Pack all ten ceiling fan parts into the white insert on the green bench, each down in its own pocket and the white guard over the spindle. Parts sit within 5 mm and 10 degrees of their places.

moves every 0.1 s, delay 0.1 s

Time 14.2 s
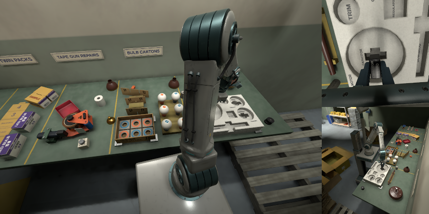C552 R580645363500600500513500401021e529531316

hold
hold
R499509501
R498517501
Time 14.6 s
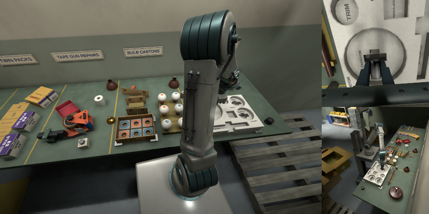C552 R580646363500600500513500401021e529532317

R497522500
R497522500
R499519499
R500516500
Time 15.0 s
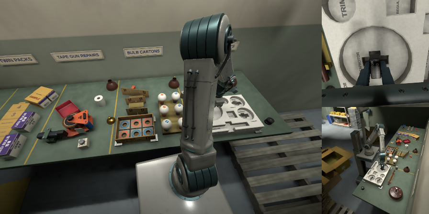C552 R579655363500600500513500401021e530535322

R500514500
R499514500
R500514500e501508511
R500513500
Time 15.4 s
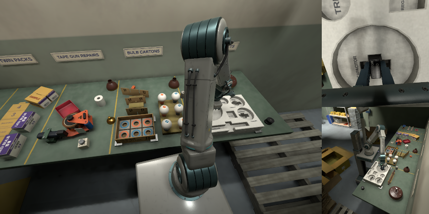C552 R579661363500600500513500401021e531538326

R500508500
hold
hold
R500500500500500500509
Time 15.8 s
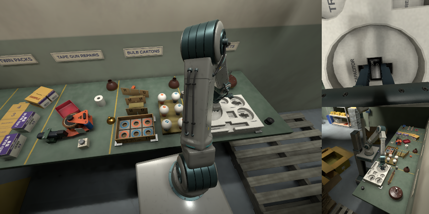C552 R579663363500600500514500401021e531539328

hold
hold
hold
R500495500
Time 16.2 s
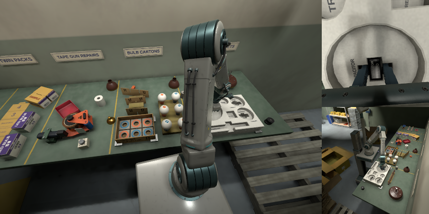C552 R579664363500600500514500401030e531539328

R500486500
R500472500
R500459500
R495452502
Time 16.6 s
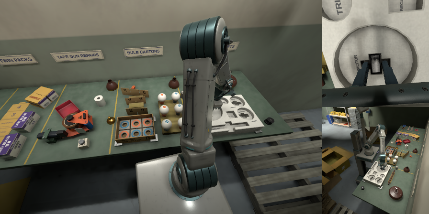C552 R579653363500600500513500401030e529534321

R487451506500499501500
R475457512500496500500
R464466517499494500500
R454477521499491500500
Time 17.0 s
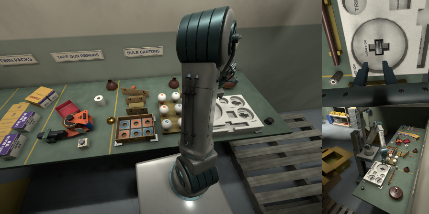C552 R571637366500600501517501401030e526529311

R450486524500488500500
R448493525500486500509
R448498525500485500500
R448502525500484501500e480507508
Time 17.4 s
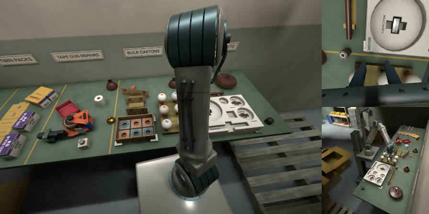C552 R551631376500600500533500406039e520528306

R448504524500484501500
R448506525500484500500
R448507525500484500500
R448508525500484501500
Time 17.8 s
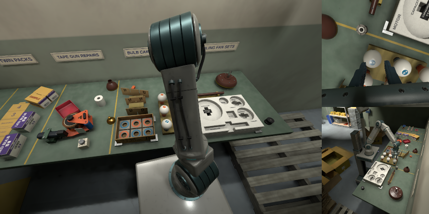C552 R527634387500600499557499418039e510533312

R449508525501484501500
R449508524501484500500
R448508524500485500500
R448508525500485500500
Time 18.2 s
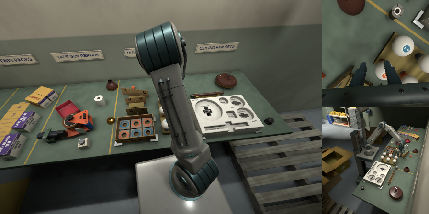C552 R505637397500600500574500432039e502539318

R449508525501484501500
R449508524501484501500
R449508524500484500500
R448509525500485500500
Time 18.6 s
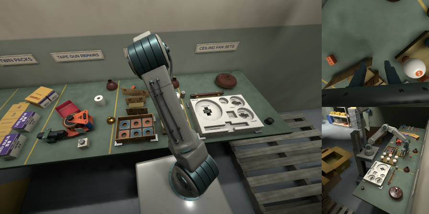C552 R486640406500600500585500448039e496546324

R449508525500485500500
R449508525501486501500
R450510525501488501500
R455517522500491501500
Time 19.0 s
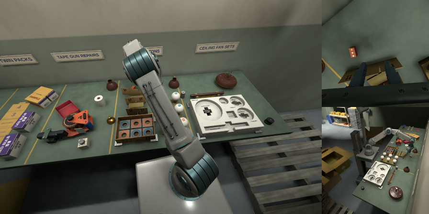C552 R462644417500600500595500469039e487564336

R464527517500494500500
R476531512501496500500
R487529506
R496520503
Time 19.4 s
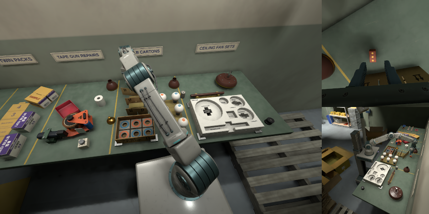C552 R451656422500600500597500475039e483579342

R500510501
hold
hold
hold
hold
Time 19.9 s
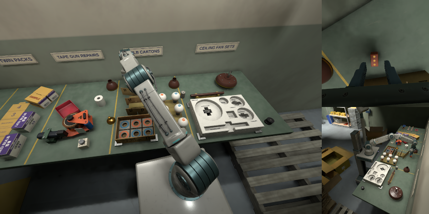C552 R451658423500600500597500475039e483580343

R499505500500502500497
R499511501500503500500
R499517501500503500500
R500517501500503500500
R500514501
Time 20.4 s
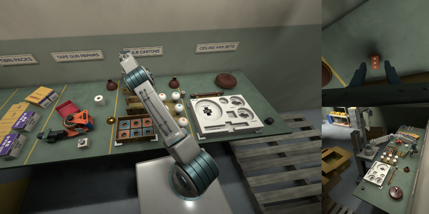C552 R451663423500600500596500471039e482583343

R500510501
R500506500500500500497
hold
R500500500500500501497
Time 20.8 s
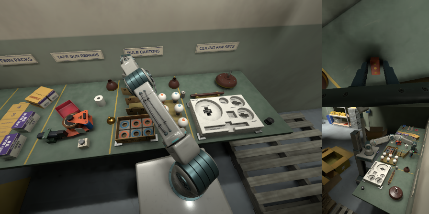C552 R451667423500600500595500470033e482585344

R500500500
R500500500500500500497
hold
R500500500500500500497
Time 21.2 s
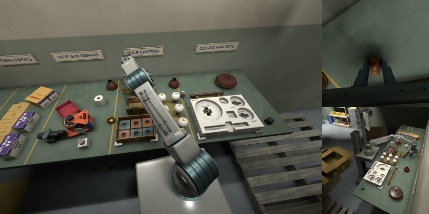C552 R451667423500600500595500470027e482585344

hold
R500500500500500500497
hold
R500500500500500500497
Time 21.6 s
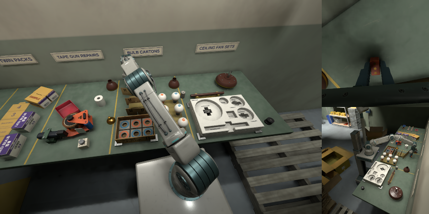C552 R450667423500600500596500470021e482585344

hold
R500498500500500500497
R500490500e498498498
R501480500e499492496
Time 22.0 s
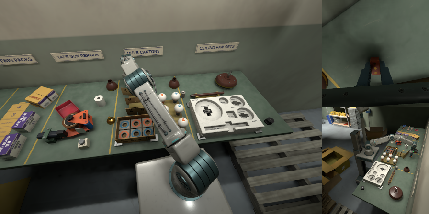C552 R450667423500600500595500470018e482585344

R505466498e502482494
R510456496
R520452492500499500500
R530454488
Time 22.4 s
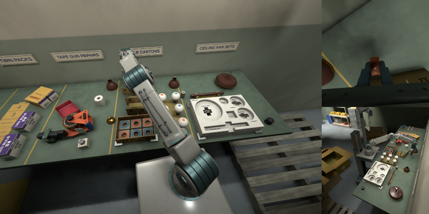C552 R453652422500600500596501470018e484574340

R539461484499498500500
R544469482499497500500
R549477481500497500500
R551482481500496500500
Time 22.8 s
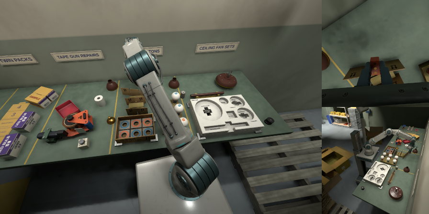C552 R467638417499600500596501473018e490560334

R553486480500496499500
R553490480500496499500
R553493479500496500500
R554495479500496500500
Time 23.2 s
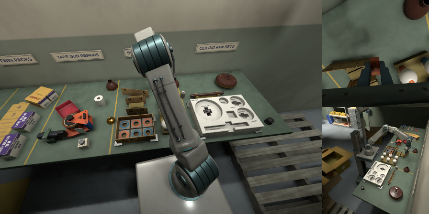C552 R491632408499600500598501479018e503543324

R554497480499496500500
R554499480499496499500e520484487
R554501480500496499500e519486487
R554502479500496500500
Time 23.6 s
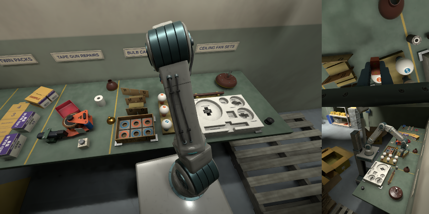C552 R514631400500600500599500485018e512536318

R554503479500496500500
R554503479500496500500
R553503480500496499500
R554503480500496499500
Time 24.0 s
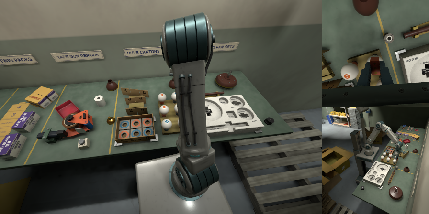C552 R533632392499600500600501490018e519532315

R554504480500496500500
R554504479500496500500
R554504479500495500500
R553504479500495499500
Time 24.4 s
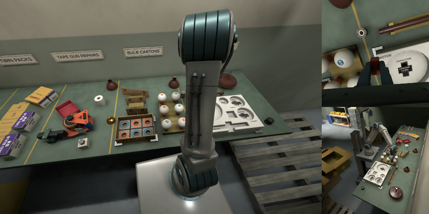C552 R558634383499600500600501497018e530530312

R553504480500496499500
R554503480500496500500
R554504480500496500500
R554504480500496500500
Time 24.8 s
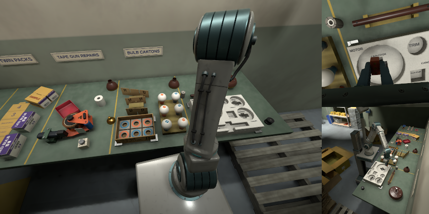C552 R578635375500600500600500503018e536530313

R553504480500496499500
R554503480500496499500e521507508
R554503479500497500500
R554504479500497500500
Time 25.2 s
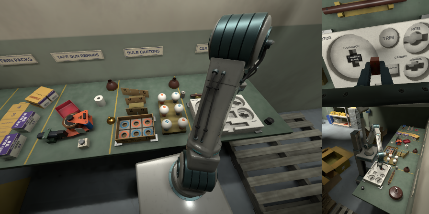C552 R600637367500600500600500509018e545532315

R554504480
R552505480500498499500
R545510483
R535516486
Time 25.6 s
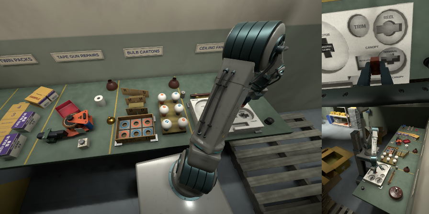C552 R625639357500600500599500513018e560537319

R521521492
R510522496
R503515499
hold
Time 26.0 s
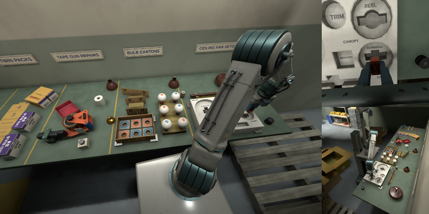C552 R633647354500600500599500513018e566541322

hold
R499499500500499500500
hold
R500500500500500500500
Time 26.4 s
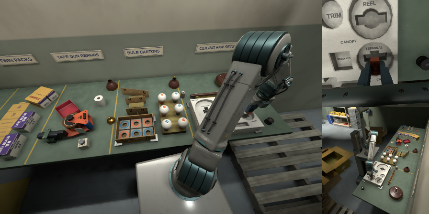C552 R633648354500600500599500513018e566541321

R500501500
R500508500
R500516500
R499521500
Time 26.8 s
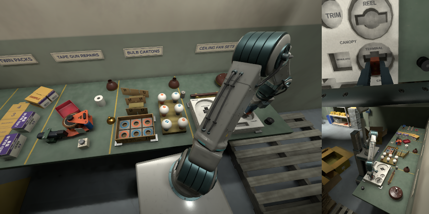C552 R633650354500600500599500513018e566542322

R500521500
R500518500
R500516500
R499514500
